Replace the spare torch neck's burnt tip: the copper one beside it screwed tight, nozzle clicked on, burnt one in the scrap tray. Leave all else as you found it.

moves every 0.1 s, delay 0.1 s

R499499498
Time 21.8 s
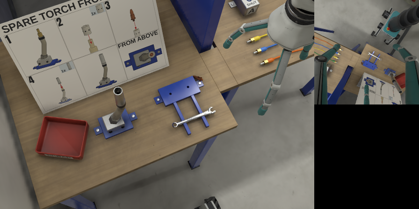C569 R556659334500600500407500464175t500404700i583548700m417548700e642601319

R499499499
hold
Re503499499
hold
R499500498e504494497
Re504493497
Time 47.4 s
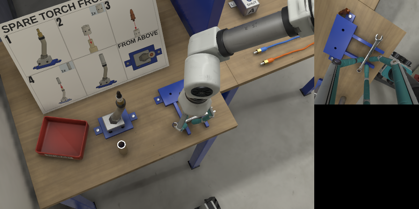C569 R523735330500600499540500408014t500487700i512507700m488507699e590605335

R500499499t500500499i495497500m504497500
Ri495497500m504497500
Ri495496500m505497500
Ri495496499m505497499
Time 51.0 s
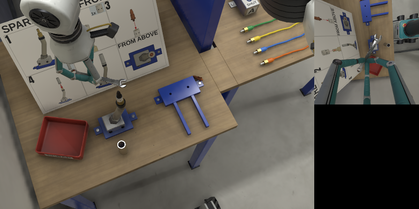C569 R454679338502600504470504405000t500490698i504503699m497503698e536583322

R493530500
R503529499
R505519499
hold
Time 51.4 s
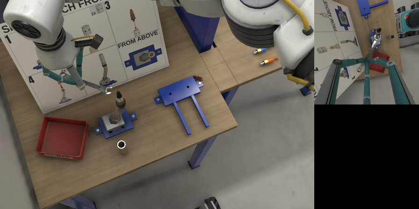C569 R450687338502600505464505407000t500490698i504503699m497503698e534588320

hold
hold
hold
R503500498
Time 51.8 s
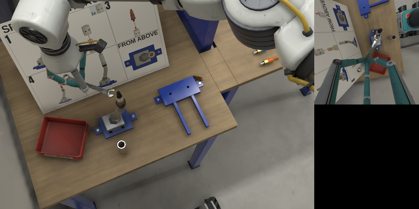C569 R451689338501600505464505407000t500490698i504503699m497503698e534589320

R507501498500501500500
R509501497
R510500498
R507499498
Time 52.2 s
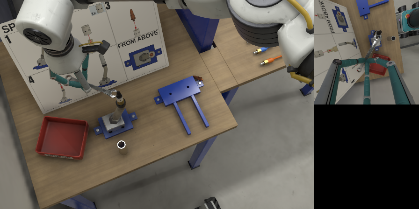C569 R453689338501600505463505407000t500490698i504503699m497503698e536588322

hold
hold
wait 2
R503499498
R505499498
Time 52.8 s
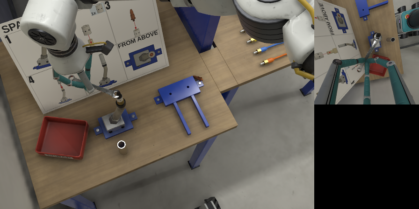C569 R454689338501600505463505407000t500490698i504503699m497503698e537588322

R505499498
Ri463478477
R501499495502498499500
R499499492503496498500
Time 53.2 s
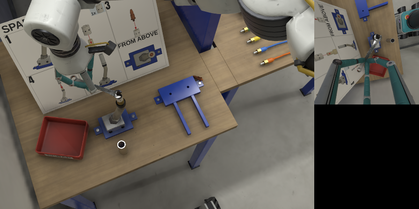C569 R455689338501600505463505407000t500490698i504503699m497503698e538587323

R498500489505493498500
R498500488505492498500
R498500487506493498500
R497500486507494498500t500529487
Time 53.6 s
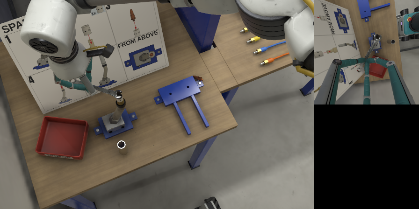C569 R455690336502599510470510405000t500489699i504502699m497502698e537585322

R497500484507495498500
R497500482507494497500
R497501481507495497500i464481478
R497501480507495498500
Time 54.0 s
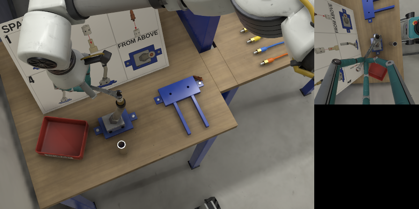C569 R455690335504598518475518405001t500486699i503499699m497499698e534583320

R497500482505496499500
hold
hold
R497499486
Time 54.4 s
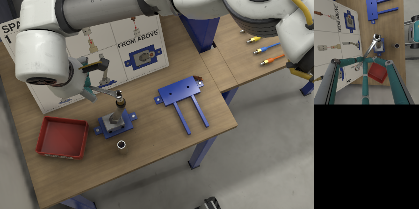C569 R455690334504597525478525406005t500483700i503497699m496497698e532581319

hold
hold
R498499485498497500500
R498499483498494500500
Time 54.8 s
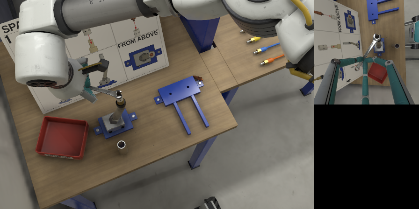C569 R455690333504597525479525406005t500483700i503496699m497497698e532581319

R498499481497491500500
R499499480497490500500
R499498481496489500500
R500498482496488500500
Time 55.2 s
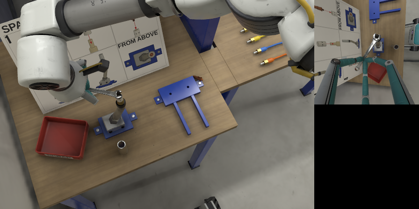C569 R455690331502597524487524404005t500483700i503496699m497497698e533580320

R501498483495487500500
R502498484494486500500
R502498485493483499500
R503498486491480499500
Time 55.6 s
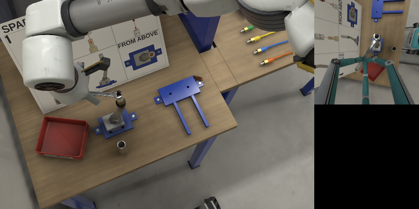C569 R455690329499598520501520402003t500484699i503497699m497498698e536580322

R503498487491480499500
R503498489492481499500
R502498492495486499500
R501498495
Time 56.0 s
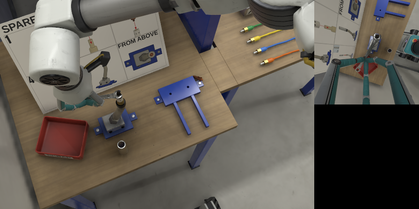C569 R456690325497599512520513403000t500487699i504500699m497501698e539582324

hold
hold
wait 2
R495499496
R491499494
